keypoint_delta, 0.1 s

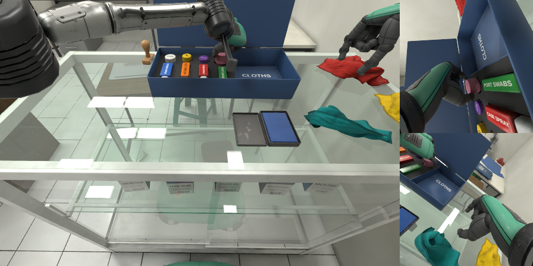R 352 203 400, -14 99 -2, -13 0 99, 33, tips 15 14 125, 15 80 125, 7 43 74, -10 40 66, -21 39 59. L 73 262 572, -28 73 63, -91 2 -42, 21, tips 15 -22 125, 15 -72 126, 6 -45 63, -10 -42 56, -22 -41 51. Base. Head 0 44. Camera 336, 0 75 66, 100 0 0

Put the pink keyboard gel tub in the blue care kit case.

R500500500t500500500i500500500m500500500r500500500l501500499 L500505500514501507487501494t501489498i501512498m500500500r500500500l500500500 B500500500
